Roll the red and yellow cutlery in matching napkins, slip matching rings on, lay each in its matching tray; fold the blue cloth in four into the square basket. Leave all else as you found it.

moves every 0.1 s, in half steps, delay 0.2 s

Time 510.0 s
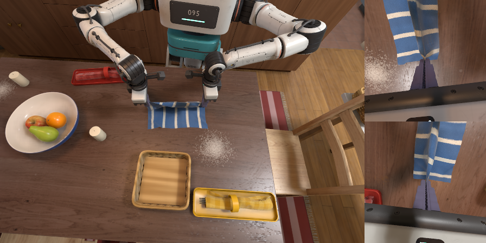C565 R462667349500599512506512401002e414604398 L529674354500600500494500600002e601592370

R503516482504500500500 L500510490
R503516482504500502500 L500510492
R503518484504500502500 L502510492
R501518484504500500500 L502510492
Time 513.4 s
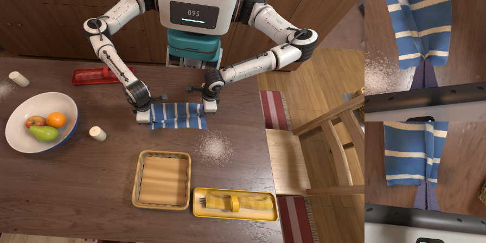C565 R464687335500600502506502400002e420612394 L529687347500600500494500600002e599599368

R500502498500500500510 L500504496500500498510
R500502496 L502504494
R502500494500500500512 L500500494500500500506
R502500492 L500500494
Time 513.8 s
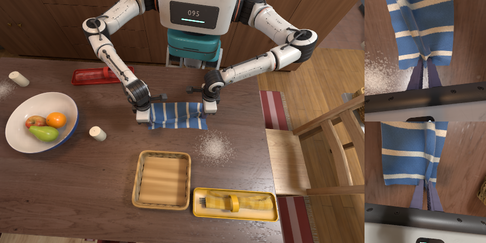C565 R464688335500600500506500400006e419612395 L530688347500600500494500600012e599599368

R500500492500500500518 L500500492498500500506
R500500494 L500500494
R500500494500500500524 L500500494500500500506
R500500492 L500500492
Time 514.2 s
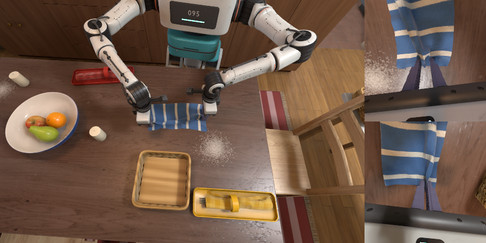C565 R464688333500600500506500400006e420612394 L530688345500600500494500600024e598599368

R500500492500500500506 L500500492500500500506
R500500494 L500500494
R500500494500500500506 L500500494500500500506
R500500494 L500500492
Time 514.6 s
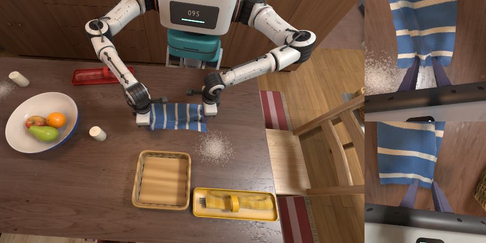C565 R464688332500600500506500400036e421613393 L530688344500600500494500600036e598600368

R500500494 L500500494
R500500494 L500500494
R500500496
hold
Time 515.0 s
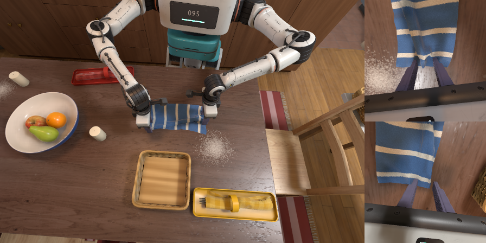C565 R464688330500600500506500400042e423613393 L530688342500600500494500600042e598600367

R500500498500500500503 L500500500500500500503
L500500498500500500503
L500502498500500500503
L500502500500500500503
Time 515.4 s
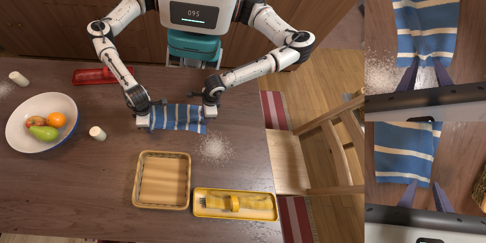C565 R464688330500600500506500400042e423613392 L530688342500600500494500600042e598600367

L500500500500500500497
hold
hold
L500500500500500500509
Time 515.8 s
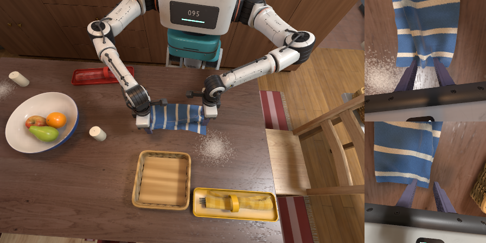C565 R464688330500600500506500400045e423613392 L530688342500600500494500600045e598600367

hold
hold
R500496500 L500494500
R500488500 L500484500500502500500
R502478502 L500470500500504500500
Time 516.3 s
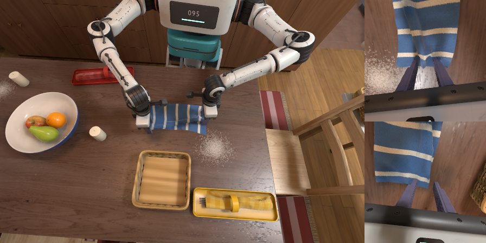C565 R464688330500600500506500400045e423613392 L530688342500600500494500600043e598600367

R504470504500504500500 L500460500500508500500e504476506
R510468508500510500500 L500460496500514500500
R516472513500516500500 L498468494500520500500
R521480519500522500500 L498478492500526500500
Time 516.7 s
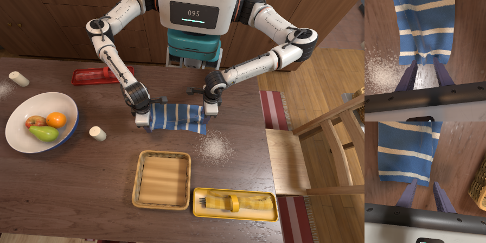C565 R465683330500600500505500400045e423611392 L530682342500600500498500600044e598597368

R525484523500528500500 L496486490500530500500
R525486523500530500500 L496490490500532500500
R525486523500528500500e500484502 L496492490500532500500
R527486525500528500500e502484500 L496492492500532500500
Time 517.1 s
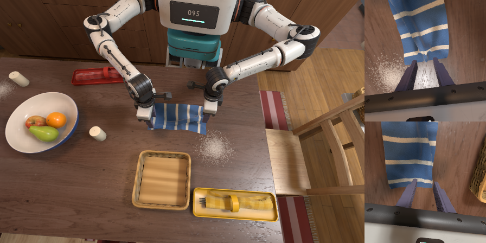C565 R469678334500600500488500401045e422608393 L530676340500600500517500599044e598596368

R529486525502530500500e504488500 L496492492500532500500
R529488523502530500500e506492498 L496492490500532500500
R529490523500530500500e506490498 L496492490500532500500
R533492523500530498500 L496494492500532500500
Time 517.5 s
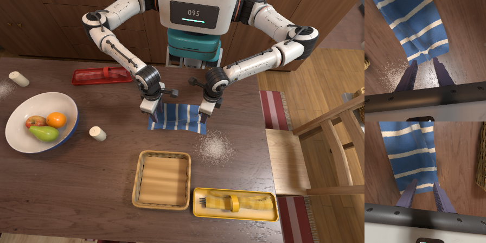C565 R475675339500600500466500406045e422605393 L529674338500600500541500591044e597596368

R537496524500530498500 L494498492500532500500
R539498522500532500500 L494498490498532500500
R541500522502532500500 L494500492498532500500e490498498
R541500522502532500500 L494500494500532500500e490500498
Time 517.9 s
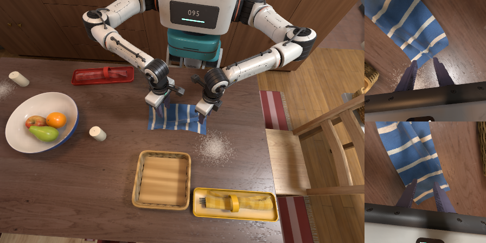C565 R482673345500600499445500417045e424603393 L528673336500600500562500578044e595597367

R541500522500532500500 L492500492500532500500
R541500524500532500500 L492500492500532500500
R541500522500532498500 L494500492500530500500
R541500522500532498500e524490493 L494500492500530500500
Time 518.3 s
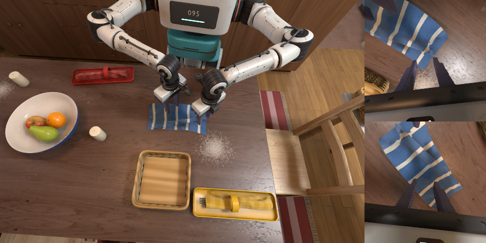C565 R492673349500600500426500433045e429602391 L526673334500600500580500560044e593598367

R541500522500532500500 L494500494500532500500
R541502520500532500500 L494502494500532502500e492498498
R543504516502532500500 L492504494500530502503
R544506512502532498500 L492504496498526500500
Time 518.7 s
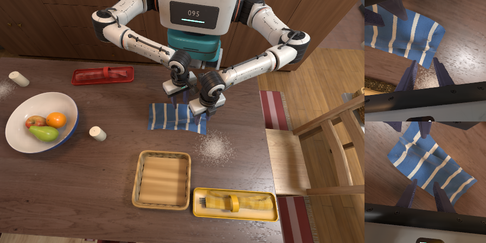C565 R501673354500600500411500454045e434601389 L525673332500600500592500539044e591599366

R546508510500532498503 L494506496498526500504
R546510508500532500500 L494506498500526500500
R544510508500532500505 L494506498500524500505
R540508508500530500500 L494506498500522500500
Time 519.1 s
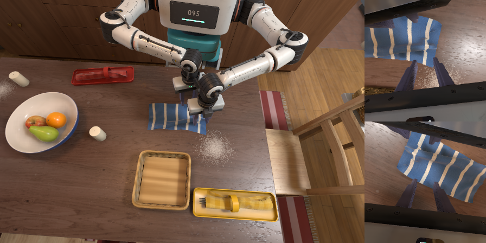C565 R511674357500600500403500477045e442601387 L523674331500600500598500517044e590599366

R536508505500524500500 L494504498500520500500
R526506503498518500500 L496504498500516500500
R516504503498512500500 L498504498500510500500
hold
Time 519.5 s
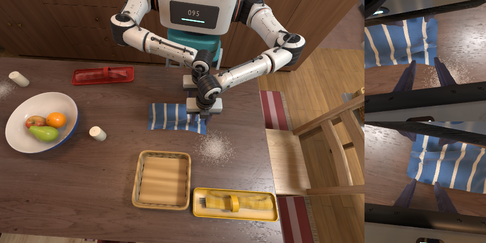C565 R520676359500600501400500499050e450602386 L522675331500600500600500500049e589601365

hold
hold
hold
R502502500 L502502502500500500497
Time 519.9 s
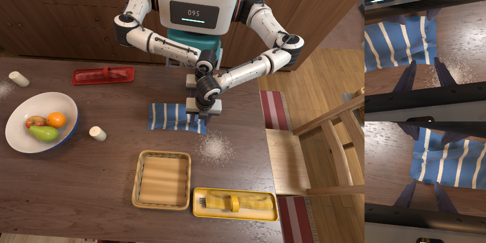C565 R522677359500600500400500505050e452602386 L522675330500600500600500495049e588601365

R502506498500500498495 L506504502500500500483
R504514498 L510510504
R506520498500500500491e510504498 L514516509500500500476
R508524498 L516520511
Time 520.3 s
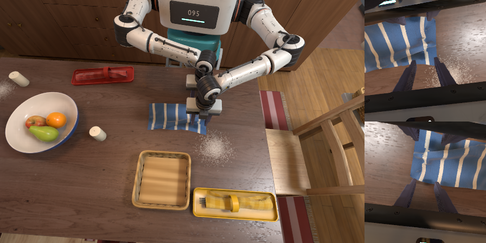C565 R522678359500600500400500505050e452602386 L522676331500600500600500495044e589602365

R506524496 L514520509500500500496
R504524498 L510522508
R502522498 L506522508
R502520500 L504520508e502502500
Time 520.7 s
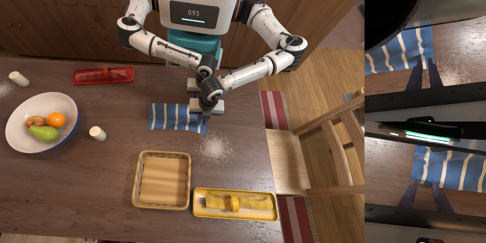C565 R523683359500600500400500505041e454604385 L525680333500600500600500495016e592603365

R500518500 L500518506
R500512500 L500514506
R500508498500500500497 L500516504
L500512500
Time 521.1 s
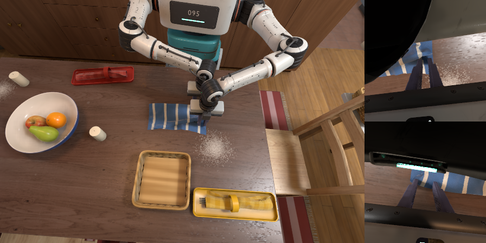C565 R524687359500600500400500505041e454607385 L526684334500600500600500495016e593604366

R500502500 L500510500
R500502500500500500496 L500508500
hold
R498502500500500500503 L500502496
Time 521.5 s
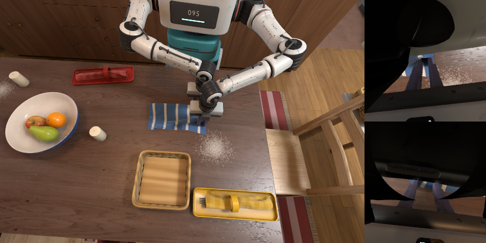C565 R524688358500600500400500505039e455607385 L526687335500600500600500495016e593606365

L500502492
L500502488
L500502488
L500502488
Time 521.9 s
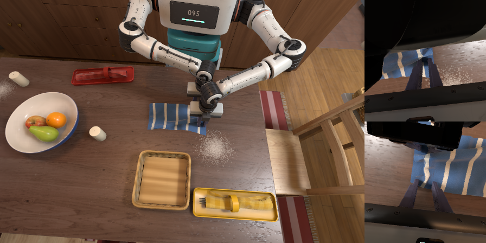C565 R524688358500600500400501505037e454607385 L526688334500600500600500495016e593606365

L500502488
L500502488
L500502488
L500502488
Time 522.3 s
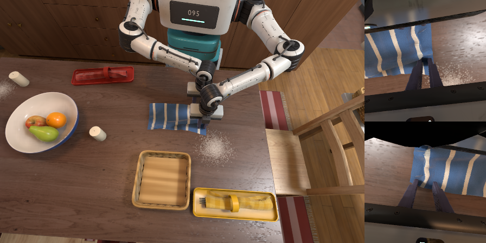C565 R524688358500600500400500505040e454607385 L526688332500600500600500495016e592607365

L501502486
L501502486
L500502488
L500502488
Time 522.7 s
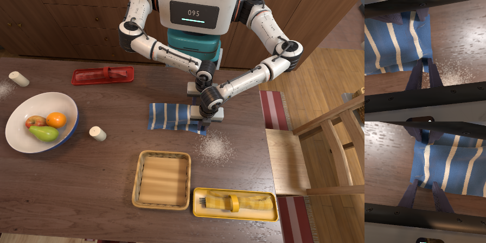C565 R524688358500600500400500505040e454607385 L527688329500600500600500495016e591607365

L500502488
hold
hold
hold
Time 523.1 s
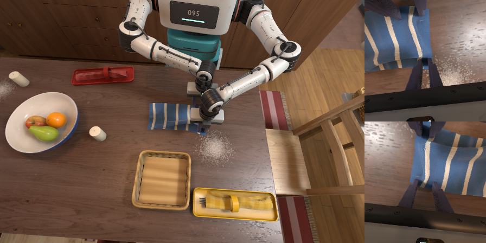C565 R524688358500600500400500505040e454607385 L527688326500600500600500495016e590608364

R500498500 L500496498
R500492500 L498490498
R496482500 L494480498
R490474498 L488472500500500500506
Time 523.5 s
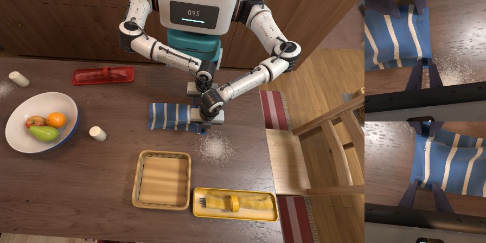C565 R524688358500600500400500505040e454607385 L527687326500600500600500495016e590608364

R478476495 L474474499e478482499
R466482493 L458482498500500500513
R452488488 L446490500
R447492486e460488506 L438494502500500500519
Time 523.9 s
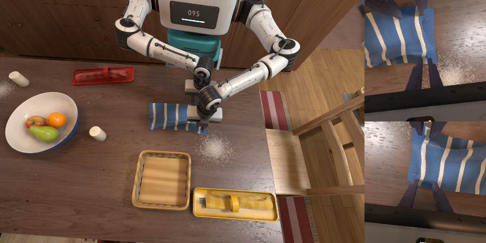C565 R520683358500600500400500505040e452605385 L522682326500600500600500495016e587605364

R449496486 L440498502
R452500488 L446504502
R466510493 L462514502
R480516495 L476520505
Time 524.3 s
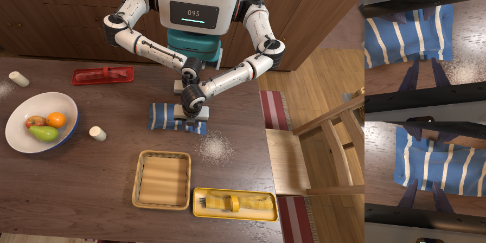C565 R509681355501600500400501505040e442603387 L509681326500600500600500495035e575605363

R490520498 L488522506
R494522498 L494522504
R498520498 L498520502
R500516500 L500514500
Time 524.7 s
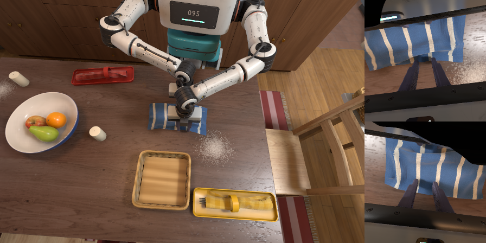C565 R505685354500600500400500504040e438605387 L504685327500600500600500495035e569608363

R502510500 L500508500
R500506500
R500502504 L500502500
R500500508
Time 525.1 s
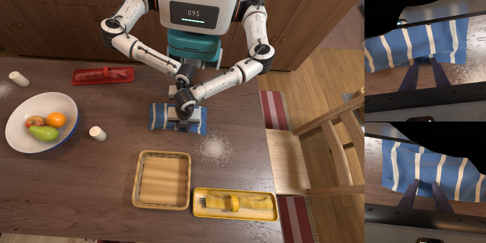C565 R505688353500600500400500505040e438607387 L504688327500600500600500495035e569610363

R500502510
R502502512
R502500512
R500500510
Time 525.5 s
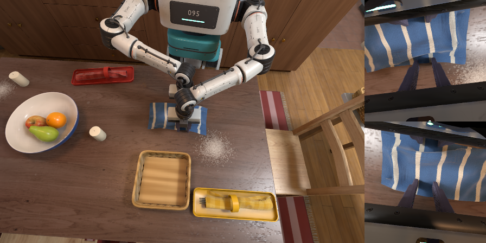C565 R505688355500600500400500505040e438607387 L504688327500600500600500495035e569610363

R500502510
R500502508
R500500506
hold
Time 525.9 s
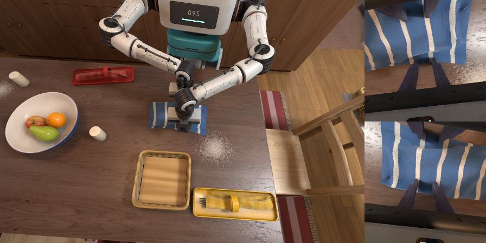C565 R505688357500600500400500505040e437606387 L504688327500600500600500495035e569610363

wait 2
R500502500 L500498500
L500492502500500500506e498488500
L500482502
L498474504500500500524
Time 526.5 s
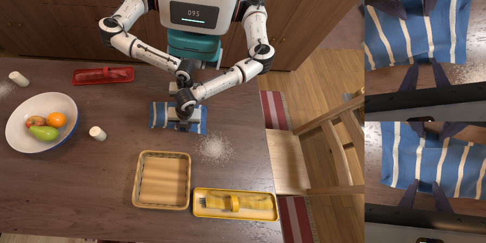C565 R505688358500600500400500505040e437606388 L504688327500600500600500495035e569610363

L500474512
L499480520500500500540
L499490522500500500527
L499500522500500500509
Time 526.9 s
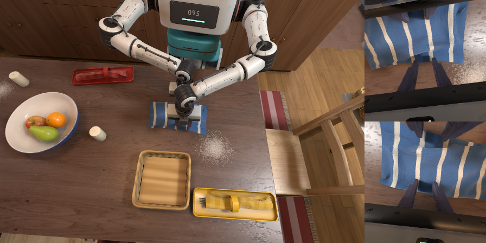C565 R505688358500600500400500505040e437606388 L504683329500600500600500495049e570606363

L499512518
L500518512
L502522506
L500520502
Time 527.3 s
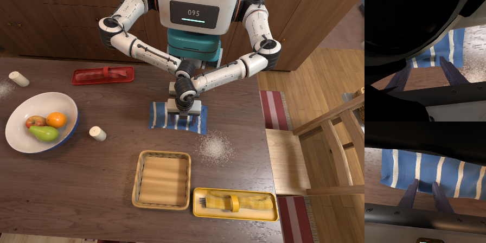C565 R505688358500600500400500505040e437606388 L504683333500600500600500495079e572605363

L500514502
L500510500
L500508500
L500506500500500500504
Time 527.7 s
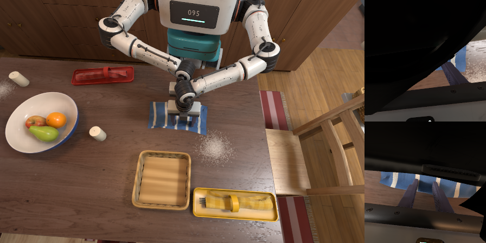C565 R505688358500600500400500505040e437606388 L504687334500600500600500495079e572607363

L500502496
L500502492
L500502490
L500502490500500500505
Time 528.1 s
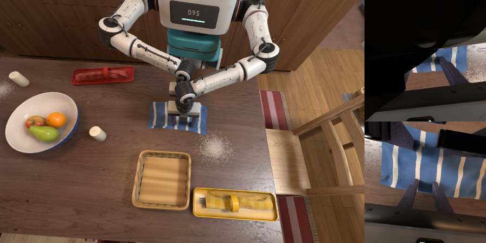C565 R505688358500600500400500505040e437606388 L504688334500600500600500495079e572608363

L498502490
L498502490
L500502490
L500502490e496492502
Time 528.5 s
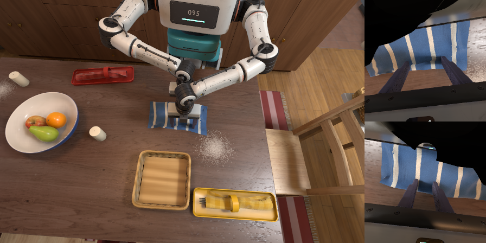C565 R505688358500600500400500505040e437606388 L504688332500600500600500495088e571609363

L500502490e496492502
R500502500 L500502488e496504500
Le498502500
hold
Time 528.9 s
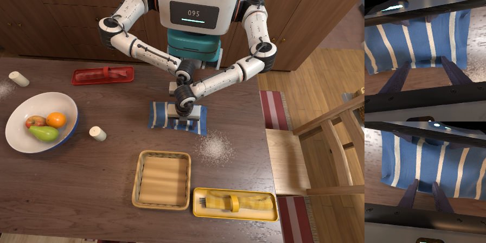C565 R505688358500600500400500504040e437606388 L504688330500600500600500495088e570608363

hold
hold
R500498500 L500496500
R500492500500500500503 L498490500500500500495
R496482502 L494482502
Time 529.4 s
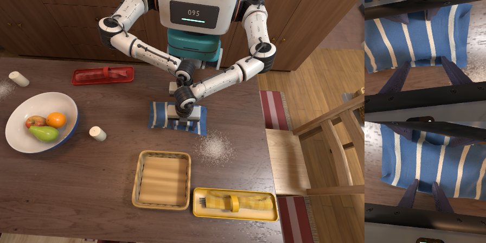C565 R505688358500600500400500505040e437606388 L504688329500600500600500495088e570608363

R490474504500500500512 L490476506500500500483
R482476505 L482478511
R476484509500500500518e478486509 L475484515500500500485
R476494511e478490509 L475494515
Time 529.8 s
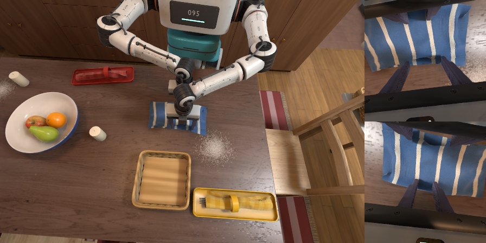C565 R504684358500600500400500504041e435605388 L503684330500600500600500495076e569607364

R480504509e482496507 L479504513
R488514506 L488514510
R494520502 L494520504
R498522500 L498520502
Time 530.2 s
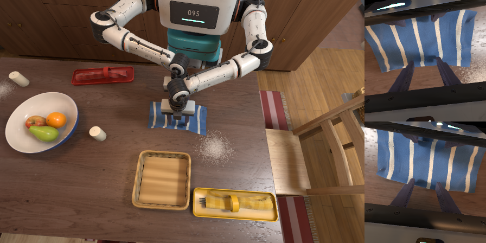C565 R499683361500600499400500504059e430602390 L498683333500600500600500495061e565606364

R498518500 L500518500
R500512500 L500512500
R500506500 L500508498
L500504500500500500497
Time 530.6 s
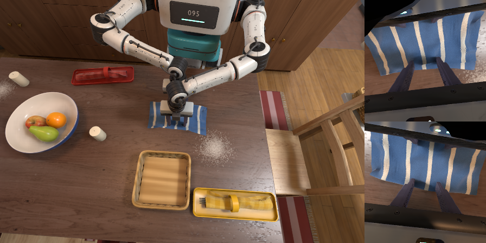C565 R498687361500600500400500504059e430605390 L497687334500600500600500495061e565608364

L500500500500500500496
L500500500500500500508
hold
L500500500500500500503
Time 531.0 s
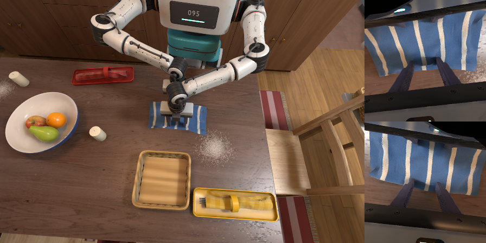C565 R498688361500600500400500504059e430605390 L497688334500600500600500495061e565609364

hold
hold
hold
hold
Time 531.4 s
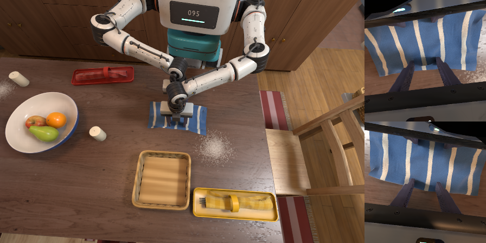C565 R498688361500600500400500504059e430605390 L497688334500600500600500495060e565609364

R500502500500500500496 L500502500500500500495
R500504500500500500490 L500504500500500500490
R500504500500500500490 L500504500500500500490
R500504500502500500490
hold
R500504500500500500503
